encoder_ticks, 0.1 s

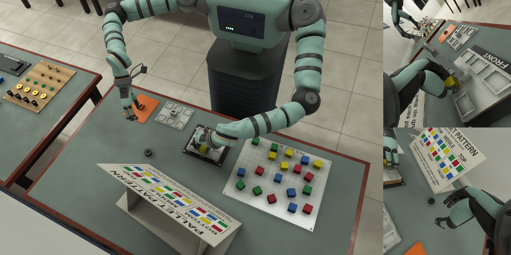R joints 63 75 -49 104 95 -64 45, 561 -250 149, -5 14 -99, 94 34 0, 38, tips 13 14 104, 18 65 105, 3 64 105. L joints 69 33 -54 72 114 -75 -26, 554 23 46, -2 -3 -100, -3 100 -3, 20, tips 13 -24 104, 18 -56 106, 4 -57 105. Torso joints 205. Base. Camera 1024 313 1008, -46 -32 -83, -43 89 -11
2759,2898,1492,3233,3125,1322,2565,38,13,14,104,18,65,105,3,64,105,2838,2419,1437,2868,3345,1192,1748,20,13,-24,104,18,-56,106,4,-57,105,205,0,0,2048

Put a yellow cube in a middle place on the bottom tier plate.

2759,2898,1492,3233,3125,1322,2565,38,13,14,104,18,65,105,3,65,105,2838,2419,1436,2869,3345,1192,1748,5,14,-34,101,18,-48,104,4,-54,104,205,0,0,2048
